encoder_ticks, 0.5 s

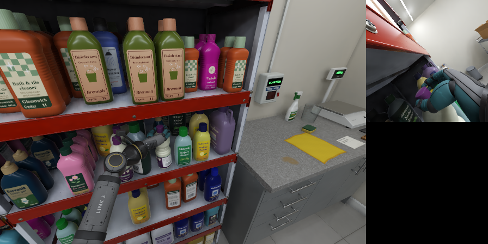R joints -74 88 -111 106 14 41 146, 518 -84 1257, 82 -57 -2, -56 -82 9, 25, tips 13 19 105, 20 57 106, 6 57 105. Torso joints 588. Base. Head -31 29. Camera 18 113 1586, 75 -45 -49, -52 -86 0
1207,3054,781,3255,2203,2515,3713,25,13,19,105,20,57,106,6,57,105,588,0,0,2048,1694,2383

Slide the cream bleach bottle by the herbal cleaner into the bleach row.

1128,2898,811,3406,2228,2161,3596,10,17,39,99,19,46,103,5,48,102,588,0,0,2048,1695,2382
